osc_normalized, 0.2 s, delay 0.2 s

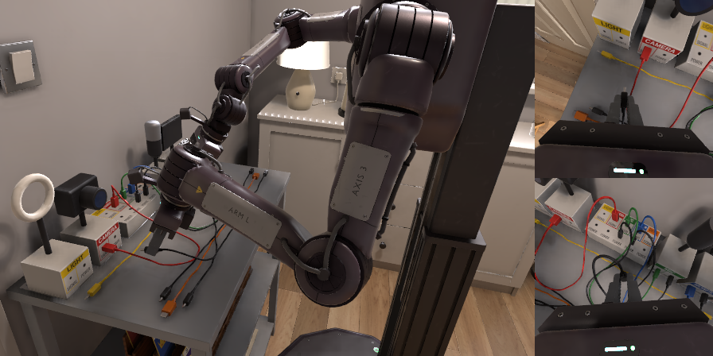R 529 -54 120, 51 20 -83, 52 -85 12, 11. L 483 203 78, 40 13 -91, 28 -96 -1, 11. Base. Camera 125 759 567, 19 -87 -45, -97 -24 5

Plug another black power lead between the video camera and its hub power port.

[0.193, 0.209, -0.023, 0.111, -0.068, -0.076, 1.00, 0.150, -0.099, -0.068, 0.000, 0.001, -0.146, 1.00, 0.000, 0.000, 0.000]
